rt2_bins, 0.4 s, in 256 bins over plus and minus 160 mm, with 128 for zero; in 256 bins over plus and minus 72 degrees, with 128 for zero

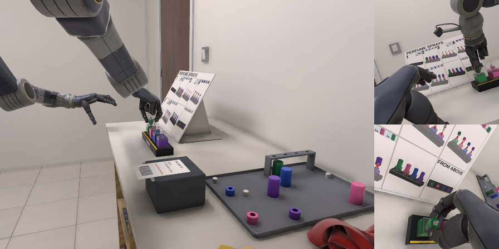R 601 -42 921, 1 -1 -100, 35 -94 1, 14, tips 15 32 124, 24 62 125, 6 60 125, -10 43 56, -22 42 51. L 604 199 929, 16 -73 -66, -57 48 -66, 96, tips 15 12 123, 21 -106 124, 4 -106 125, -13 -107 122, -28 -104 102. Base. Camera -263 -584 1149, 89 39 -24, 41 -91 1

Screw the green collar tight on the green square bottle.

0 128 128 128 128 128 128 198 127 116 131 129 135 129 129 136 130 128 128 128 128 128 128 128 128 128 128 128 128 0 128 128 128 128 128 128 128 128 128 128 128 128 128 128 128 128 128 128
